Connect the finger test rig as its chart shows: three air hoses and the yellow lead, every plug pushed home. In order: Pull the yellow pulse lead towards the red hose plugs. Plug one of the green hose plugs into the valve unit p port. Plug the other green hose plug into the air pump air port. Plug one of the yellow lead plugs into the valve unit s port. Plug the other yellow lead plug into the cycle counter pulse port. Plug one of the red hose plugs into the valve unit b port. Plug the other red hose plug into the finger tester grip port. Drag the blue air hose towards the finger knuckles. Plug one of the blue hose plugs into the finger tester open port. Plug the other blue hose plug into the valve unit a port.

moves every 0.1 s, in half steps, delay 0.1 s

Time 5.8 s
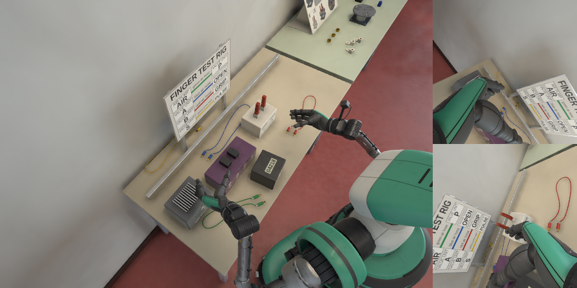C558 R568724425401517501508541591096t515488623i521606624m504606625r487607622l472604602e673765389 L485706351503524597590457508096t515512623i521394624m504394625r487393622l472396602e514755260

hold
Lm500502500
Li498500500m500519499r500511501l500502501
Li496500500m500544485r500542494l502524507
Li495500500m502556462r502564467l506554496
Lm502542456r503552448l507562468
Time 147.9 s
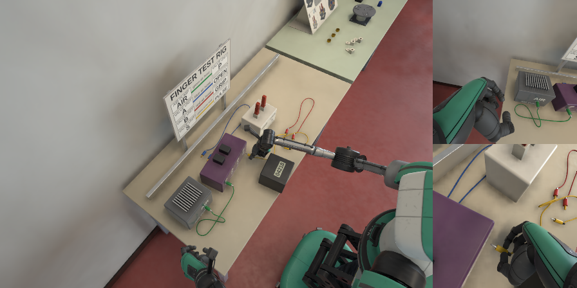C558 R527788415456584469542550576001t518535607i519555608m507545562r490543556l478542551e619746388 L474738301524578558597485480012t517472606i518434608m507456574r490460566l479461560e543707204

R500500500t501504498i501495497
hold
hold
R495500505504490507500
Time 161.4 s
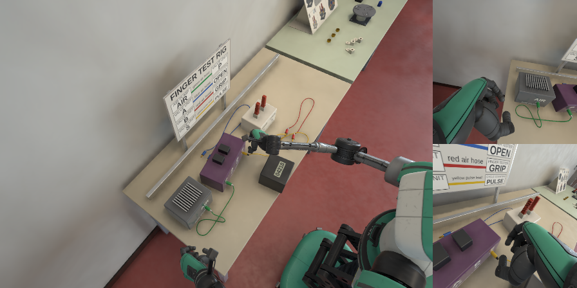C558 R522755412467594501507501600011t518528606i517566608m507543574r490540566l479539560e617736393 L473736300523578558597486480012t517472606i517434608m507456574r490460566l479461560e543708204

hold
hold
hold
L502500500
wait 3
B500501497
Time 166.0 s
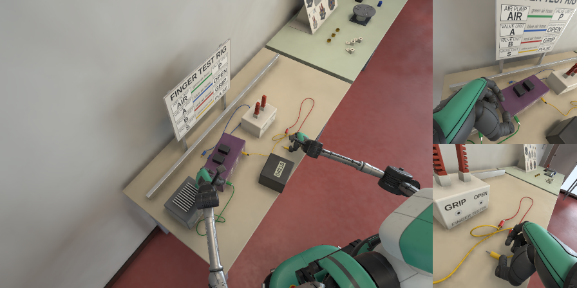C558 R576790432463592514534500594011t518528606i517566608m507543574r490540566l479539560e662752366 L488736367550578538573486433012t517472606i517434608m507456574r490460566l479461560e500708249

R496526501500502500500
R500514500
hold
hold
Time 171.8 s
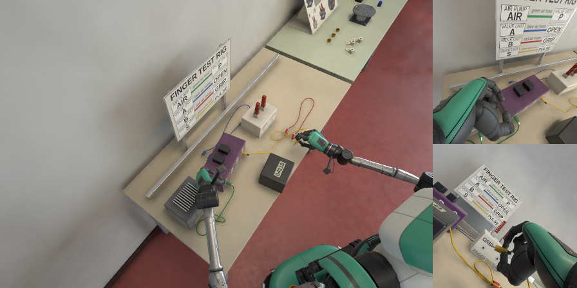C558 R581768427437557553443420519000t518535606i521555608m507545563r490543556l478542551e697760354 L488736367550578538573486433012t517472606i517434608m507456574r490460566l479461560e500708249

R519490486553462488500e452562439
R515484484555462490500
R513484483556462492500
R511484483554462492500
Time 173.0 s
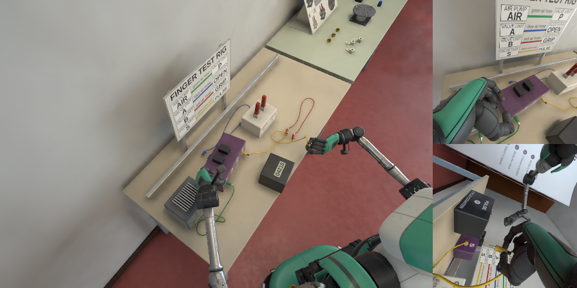C558 R588759415406518530467487406000t518535606i521555608m507545563r490543556l478542551e688758359 L488736367550578538573486433012t517472606i517434608m507456574r490460566l479461560e500708249

R506490480555464490500
R506490480555464490500
R505492478555462488500
R505492478554464486500
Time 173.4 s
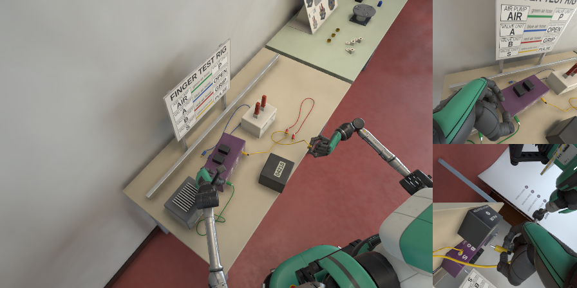C558 R589757410402516512493528404000t518535606i521555608m507545563r490543556l478542551e687752365 L488736367550578538573486433012t517472606i517434608m507456574r490460566l479461560e500708249

R505494478556464486500
R505494476557464488500t503513493
R505494474555462488500
R503496475554464486500e497480513
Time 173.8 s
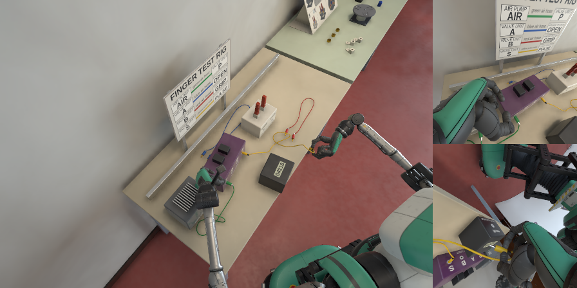C558 R590757404403523494520562424000t518535606i521555608m507545563r490543556l478542551e688746369 L488736367550578538573486433012t517472606i517434608m507456574r490460566l479461560e500708249

R503498475554464484500e497482513
R500498473556464484500
R502500473556464484500
R500498471554464484500
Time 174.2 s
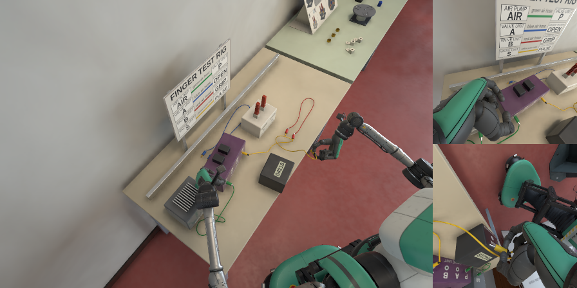C558 R591757399408536482540581457000t519535606i521555608m507545563r490543556l478542551e688743370 L488736367550578538573486433012t517472606i517434608m507456574r490460566l479461560e500708249

R500502471553464482500
R499504469555466482500
R499506467555466482500
R497508466555468480500
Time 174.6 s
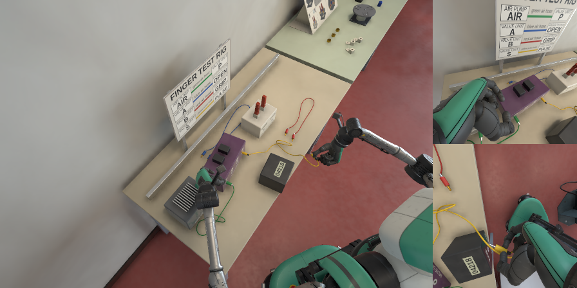C558 R591758393421557478557582509000t519535606i521555608m507545563r490543556l478542551e689738373 L488736367550578538573486433012t517472606i517434608m507456574r490460566l479461560e500708249

R496512464555468478500
R494514462555468478500
R494520462555470478500
R491524461556472477500
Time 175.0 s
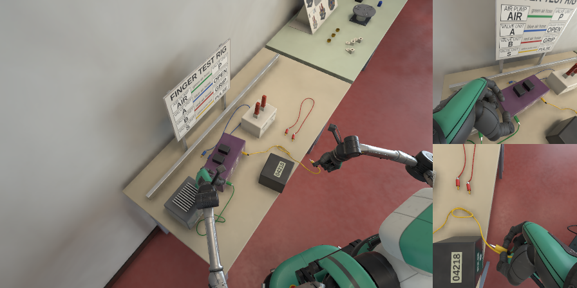C558 R591762386435575487560561552000t519535606i521555608m507545563r490543556l478542551e687735375 L488736367550578538573486433012t517472606i517434608m507456574r490460566l479461560e500708249

R489530457556472477500e471470517
R484536456554474476500e458448524
R483544459552476476500e442440525
R484546463545480480500e432452517
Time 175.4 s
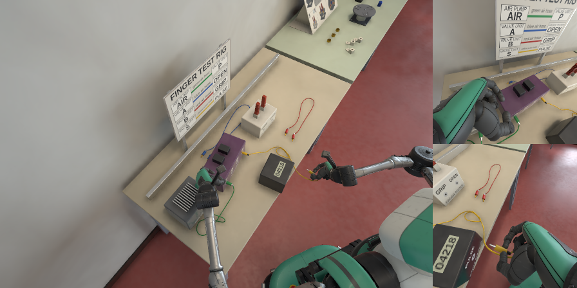C558 R589769378449586508554524581000t519535606i521555608m507545563r490543556l478542551e678727379 L488736367550578538573486433012t517472606i517434608m507456574r490460566l479461560e500707248

R485546470535486484500e434468508
R490530484522492489500e453482502
Rt503513493e480494500
R502502498t503512494i501489492
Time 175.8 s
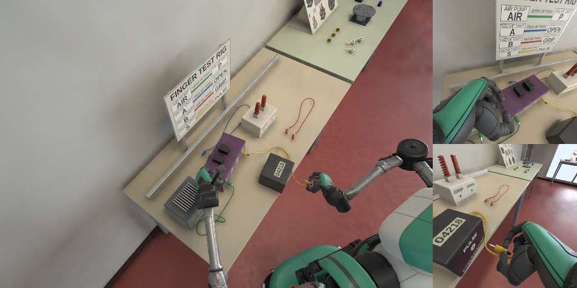C558 R587777374456587524547500588000t519535606i521555608m507545563r490543556l478542551e668722380 L488736367550578538573486433012t517472606i517434608m507456574r490460566l479461560e500707249

Rt502507497i500492495l500500499
Rt501506497i501494496
Ri501495497
hold
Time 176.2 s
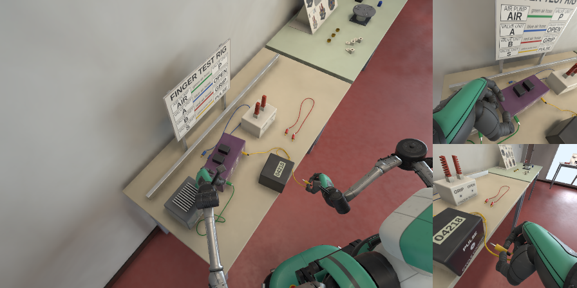C558 R587777374457587523547500588001t520535606i519556608m507545563r490543556l478542550e669723380 L488736367550578538573486433012t517472606i517434608m507456574r490460566l479461560e500708249

Ri500494496
hold
R498502502
R493510506500498498500t500505498i501495497l501500501e492494502
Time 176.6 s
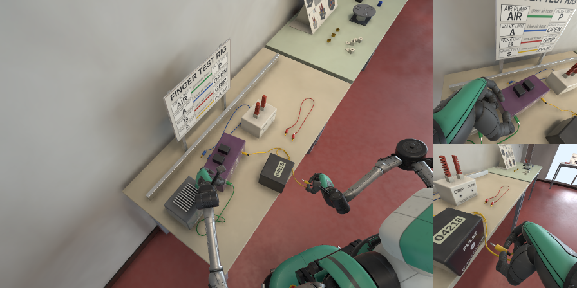C558 R587777374457587523547500588001t520535606i519556608m507545563r490543555l478542550e669723380 L488736367550578538573486433012t517472606i517434608m507456574r490460566l479461560e500708249

R486522509499496494500e482484502
R479536515496494491500e472472502
R473540518494492489500t500505498e467468501
R473538518493492487500t500506497i501493496e469484499
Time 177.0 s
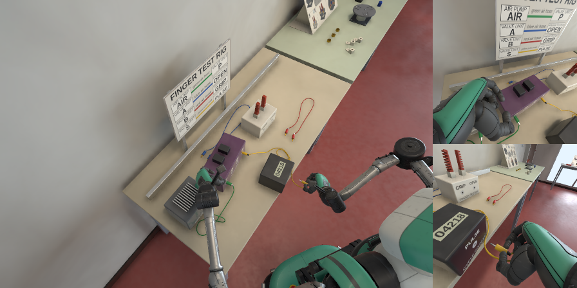C558 R584783376460589520545500589001t520535606i519556608m507545563r490543556l478542551e663718380 L488736367550578538573486433012t517472606i517434608m507456574r490460566l479461560e500708248

R475528518495494489500t500507497i502492496e472498496
R479518515496496493500t500508496i502491495
R484510510t500510496i502490494
R491502504500498498500t501507497i501492495
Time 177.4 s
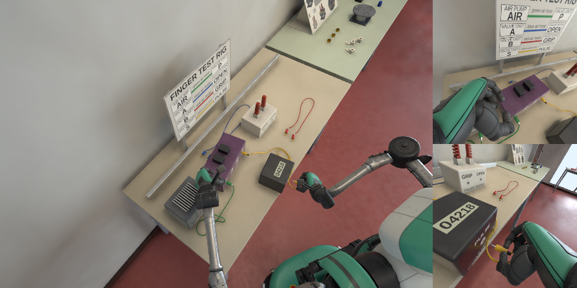C558 R579788379466593516541500591001t519535606i519556608m507545563r490543556l478542551e659718379 L488736367550578538573486433012t517472606i517434608m507456574r490460566l479461560e500708249

Rt500504498i500495497
Ri501495497
hold
R500500500
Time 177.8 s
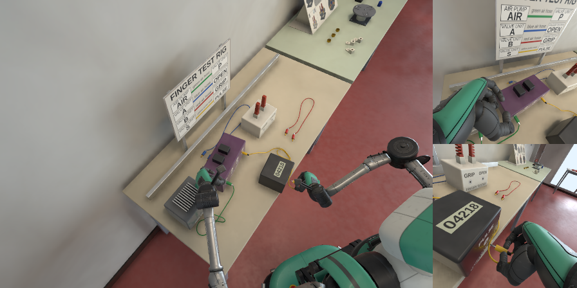C558 R578789380466593516541499591001t519534606i519555608m507545563r490543556l478542551e658718379 L488736367550578538573486433012t517472606i517434608m507456574r490460566l479461560e500708249

R497502503500504500500
R489504506500512500500
R487502507500512500500
R491500504
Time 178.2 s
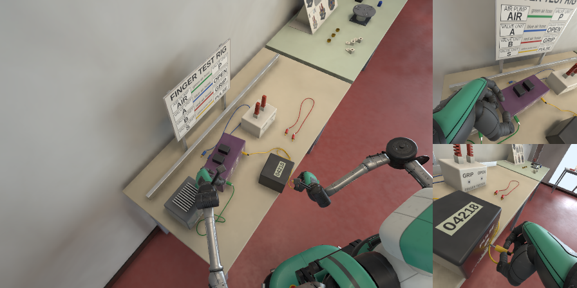C558 R577789381467593517545500589001t519534606i519555608m507545563r490543556l478542551e656719378 L488736367550578538573486433012t517472606i517434608m507456574r490460566l479461560e500708249

R495500503
R495500503
R495500503
Rt501506498i501494497
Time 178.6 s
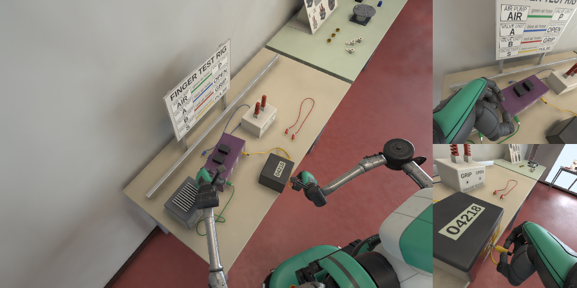C558 R576789381467593518546499589001t518534606i519555608m507545563r490543556l478542551e655719378 L488736367550578538573486433012t517472606i517434608m507456574r490460566l479461560e500708249

Rt502507497i502493496
Rt502508496i502492495
Rt502510496i502491494
R502498500t503513494i502487492
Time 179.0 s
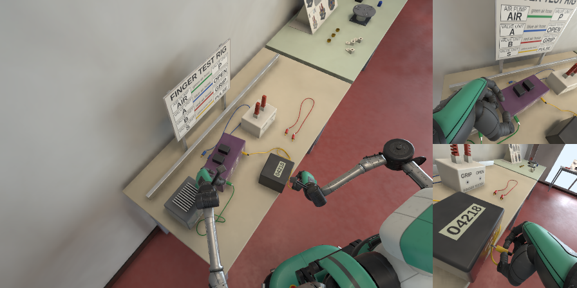C558 R576789381467593518546499589001t518535606i520556608m507545563r490543556l478542551e655719378 L488736367550578538573486433012t517472606i517434608m507456574r490460566l479461560e500708249

R511498494t503514493i502486491
R513498493
Rt501510496i502490494
R500502502500502500500t500506498i501494497
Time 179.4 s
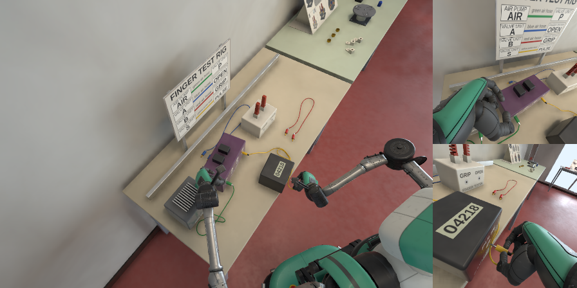C558 R577789380467593518546499589000t519535606i519555608m507545563r490543556l478542551e656719378 L488736367550578538573486433012t517472606i517434608m507456574r490460566l479461560e500708248

R497506505500504500500
Rt501507497
R498502500i501493496
hold
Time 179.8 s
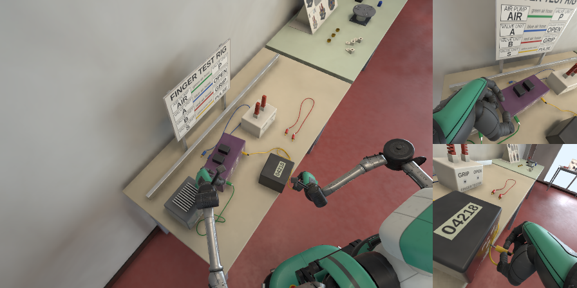C558 R577790381467593518548499588000t518535607i519555608m507545563r490543556l478542551e655720378 L488736367550578538573486433012t517472606i517434608m507456574r490460566l479461560e500708249

hold
R500498502
R497498503500498500500
R495498505500494500500
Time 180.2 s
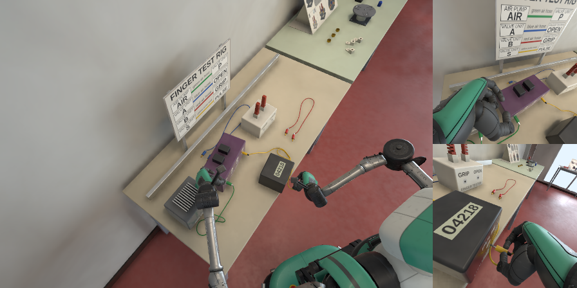C558 R577790381467593518547499588001t518535607i519555608m507545563r490543556l478542551e655720378 L488736367550578538573486433012t517472606i517434608m507456574r490460566l479461560e500708249

R493498506
R495498505
R495498503
Rt502509496i502491495
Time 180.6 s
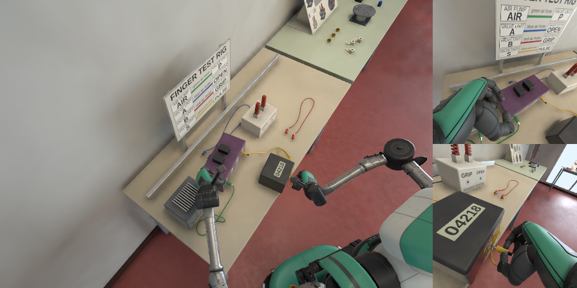C558 R576790382467593517545499589000t518535606i519555608m507545563r490543556l478542551e655719378 L488736367550578538573486433012t517472606i517434608m507456574r490460566l479461560e500708249

Rt502510495i502490494
Rt503512494i503489493
Rt503514493i503487491
R503498497i503486491
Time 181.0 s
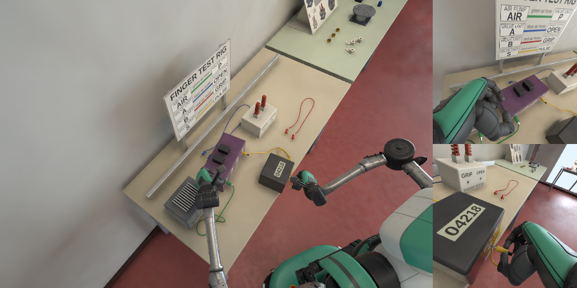C558 R576790382467593517545499589000t517535606i518555608m507545563r490543556l478542551e655719378 L488736367550578538573486433012t517472606i517434608m507456574r490460566l479461560e500708249

R511498494
R511500494t503512494i503488492
Rt501508496i501492494
R498494498500506500500t501506497i501493496
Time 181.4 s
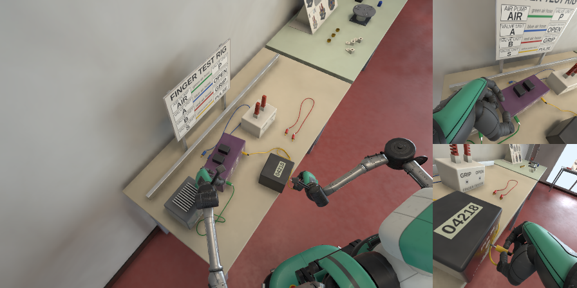C558 R577790381467593517545499589000t519535607i519555608m507545563r490543556l478542551e656719379 L488736367550578538573486433012t517472606i517434608m507456574r490460566l479461560e500708249

R493490497500510500500
R493490497500508500500
Rt501507497
hold
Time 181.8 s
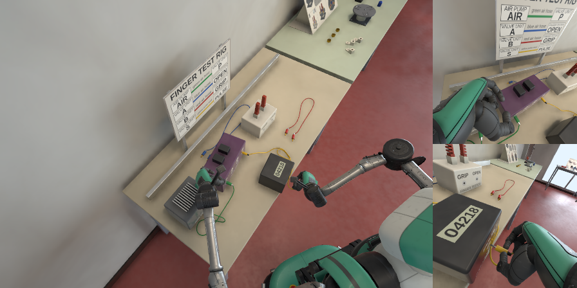C558 R576788381468593519549499587001t519535607i519555608m507545563r490543556l478542551e655719378 L488736367550578538573486433012t517472606i517434608m507456574r490460566l479461560e500708249

hold
R498500500500494500500
R495500503500490500500
R495500503
R495500503
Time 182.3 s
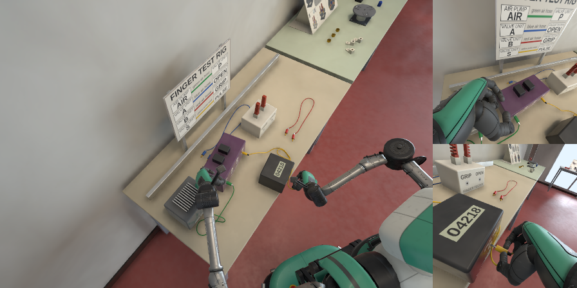C558 R575788381467593518546499589001t519535607i519555608m507545563r490543556l478542551e655719378 L488736367550578538573486433012t517472606i517434608m507456574r490460566l479461560e500708249

hold
hold
hold
R496500501
R495500503
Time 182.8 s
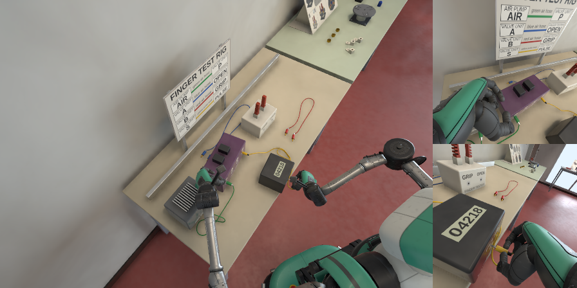C558 R575788381467593518546499589001t518535607i519555608m507545563r490543556l478542551e655719378 L488736367550578538573486433012t517472606i517434608m507456574r490460566l479461560e500708249

hold
Rt502509496i502491494
Rt502510495i502490493
Rt502512494i503489492
Rt502514493i503487491
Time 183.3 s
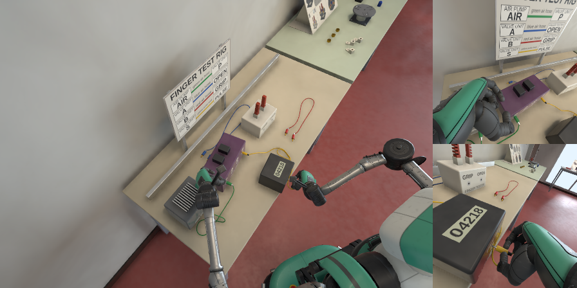C558 R575789382467593518546499589000t518535606i519555608m507545563r490543556l478542551e654719378 L488736367550578538573486433012t517472606i517434608m507456574r490460566l479461560e500708249

Ri503486491
R498500502
hold
R495500503
R491500504
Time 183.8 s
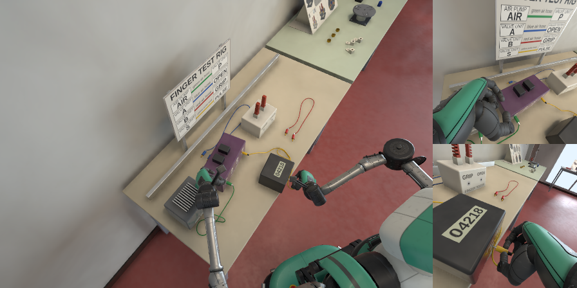C558 R575789382467593518546499589000t518535606i519555608m507545563r490543556l478542551e654719378 L488736367550578538573486433012t517472606i517434608m507456574r490460566l479461560e500708249

R489500505
hold
hold
Rt503517491i503484489
R495500503498500502500t504523485i505478483
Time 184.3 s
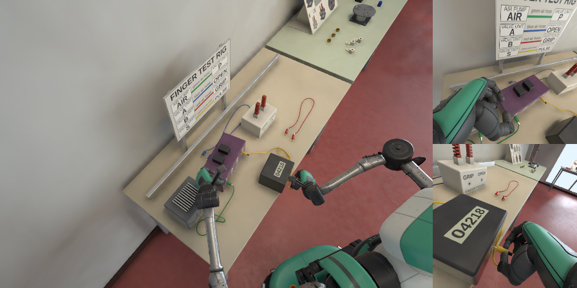C558 R574789382467593518546499589000t517535606i519555608m507545563r490543556l478542551e654719378 L488736367550578538573486433012t517472606i517434608m507456574r490460566l479461560e500708249

R491500504489500506500t504524484i505478481
R489500506480500511500t505525484i506477481
R488498509472498514500t505524484i506477481
R484498510469498517500
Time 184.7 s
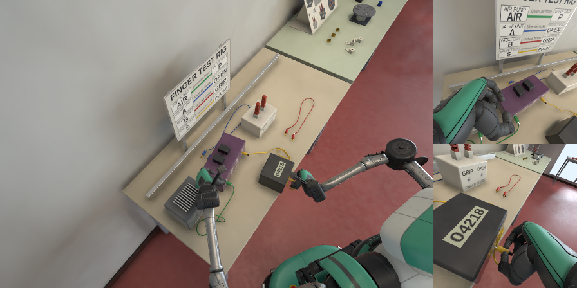C558 R574789382461592506545513588000t517536606i519556608m507545563r490543556l478542551e659719379 L489736366550578538573486433012t517472606i517434608m507456574r490460566l479461560e500708249

R480498513467500519500
R480498513465500520500
R484498512463500520500
R488498509465498520500
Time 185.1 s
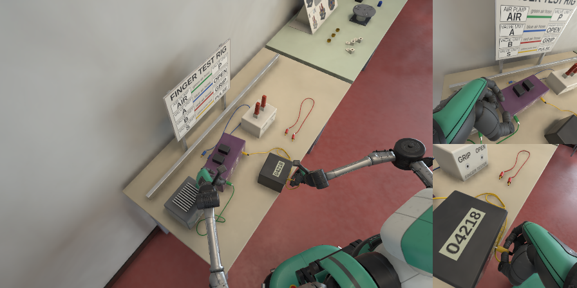C558 R571789382450585485542540582000t516536606i519556608m507545563r490543556l478542551e667722380 L488736366550578538573486433012t517472606i517434608m507456574r490460566l479461560e500708249

R490496508478498513500
R491496506
hold
hold
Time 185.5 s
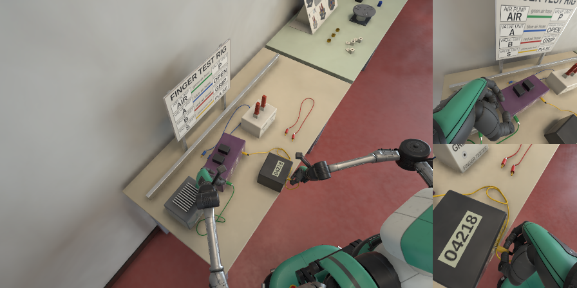C558 R571789382446580476539549578000t516536606i519556608m507545563r490543556l478542551e670723380 L488736366550578538573486433012t517472606i517434608m507456574r490460566l479461560e500708248

R490496502
R492494500
R488496501506500499500
R482496504511500495500
R482496504517500492500
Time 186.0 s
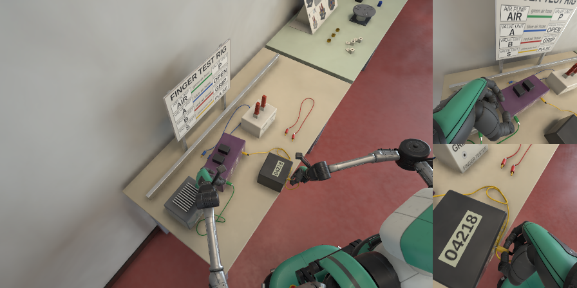C558 R571789382446581478540548578000t517536606i519556608m507545563r490543556l478542551e670723380 L488736367550578538573486433012t517472606i517434608m507456574r490460566l479461560e500708249

R484496501520500489500
R486496501524500489500
R488496501524500489500
R488496501524498489500
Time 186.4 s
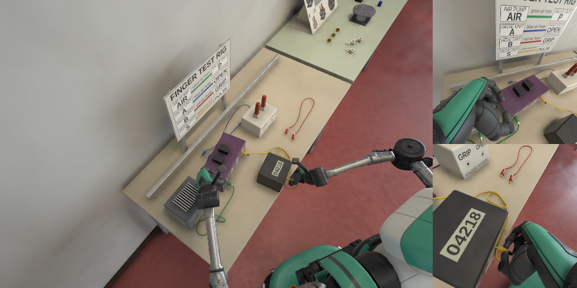C558 R571789383453588491544532584000t517536606i518556608m507545563r490543556l478542551e663721379 L488736367550578538573486433012t517472606i517434608m507456574r490460566l479461560e500708249

R488496501524498489500
R488496501524500489500
R488496501524500489500
R488498501524498489500
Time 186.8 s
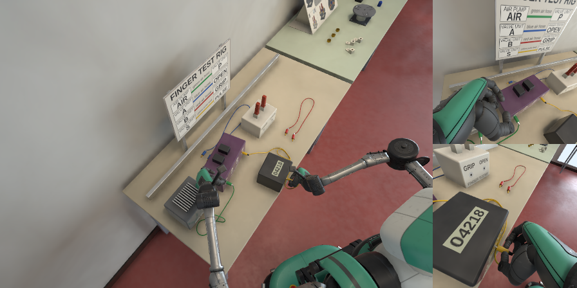C558 R571789383460591504546516587000t517536606i518556609m507545563r490543556l478542551e658720379 L488736367550578538573486433012t517472606i517434608m507456574r490460566l479461560e500708249

R488500501522498489500t506524485
R488500501515500493500
hold
R488500501502498500500
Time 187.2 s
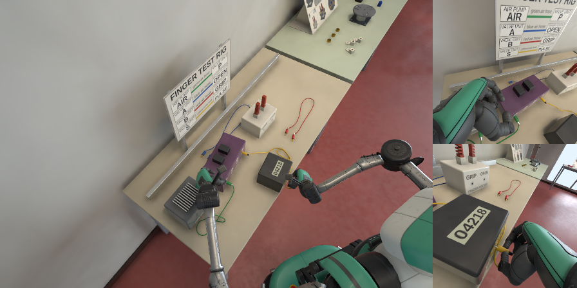C558 R571789383467593517546500589000t517536606i518556609m507545563r490543556l478542551e651719377 L488736367549578538573486433012t517472606i517434608m507456574r490460566l479461560e500708249

hold
L498504502
L509518504498502500500
L526534507
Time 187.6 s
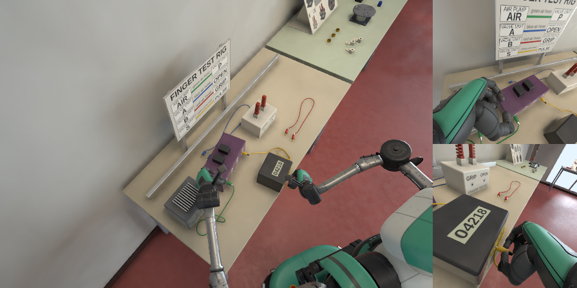C558 R571789383467593518546500589000t517536606i518556609m507545563r490543556l478542551e651719377 L489737367549579537573486433012t517472606i517434608m507456574r490460566l479461560e500708249

L550554512494506499500
L569568518492508500500
L589576523487512499500
L602574527485514499500
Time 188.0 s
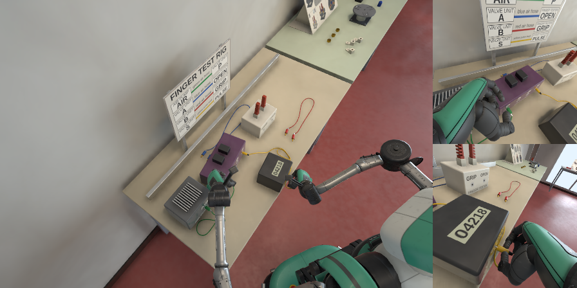C558 R571789383467593518546500589000t517536606i518556609m507545563r490543556l478542551e651719377 L504750370551580530569482430012t517472606i517434608m507456574r490460566l479461560e499710252

L608570527484516501500
L613564529484518501500
L610556527482520502500
L604548526482520504500e502520575
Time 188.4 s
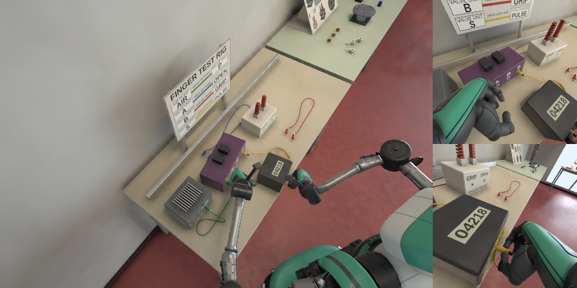C558 R571789383467593518546500589000t517536606i518556609m507545563r490543556l478542551e651719377 L527763374553583514560474424012t517472606i517434608m507456574r490460566l479461560e498715264

L589538523484518503500
L572530519486514503500
L552526513488512503500
L533520511490512502500
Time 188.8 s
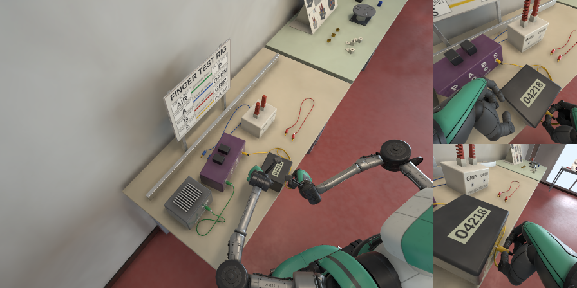C558 R571789383467593518546500589000t517536606i518556609m507545563r490543556l478542551e651719377 L542769377552585500553468421012t517472606i517434608m507456574r490460566l479461560e499718275

L514510507
L504504501498502500500
hold
hold
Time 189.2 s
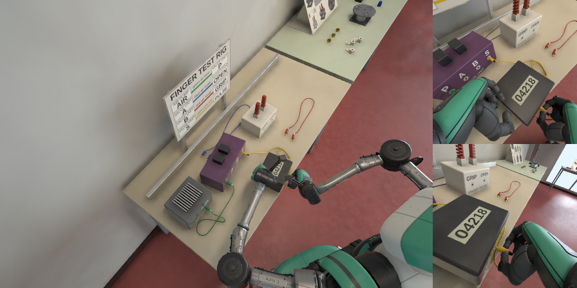C558 R571789383467593518546500589000t517536606i518556609m507545563r490543556l478542551e651719377 L546771378551586495550466420012t517472606i517434608m507456574r490460566l479461560e500719280

L496500501
hold
Rt507523485 L494502501
L494502501
L494502501
hold
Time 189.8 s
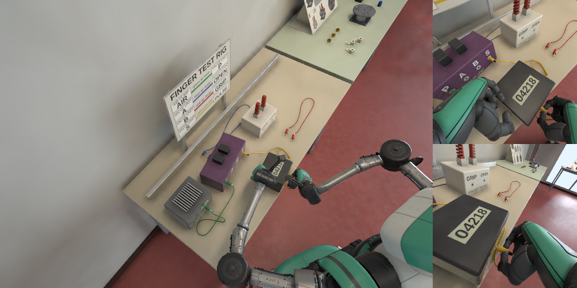C558 R571789383467593518546500589000t518536606i518556608m507545563r490543556l478542551e651719377 L545771378551586495550466420012t517472606i517434608m507456574r490460566l479461560e500719280

hold
hold
R493500504 L498506500
R495500507 L498512500
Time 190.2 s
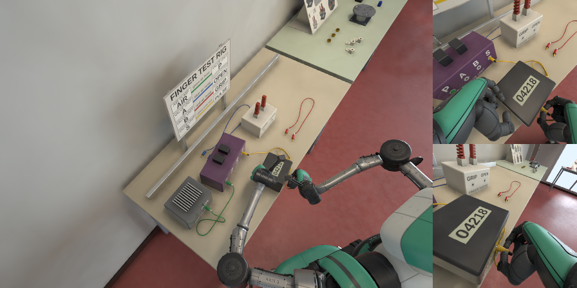C558 R570789383467593518546500589000t518536606i519556608m507545563r490543556l478542551e651719377 L545771378551586496550466420012t517472606i517434608m507456574r490460566l479461560e500719280

L498516500
L498516500
L500516500
hold
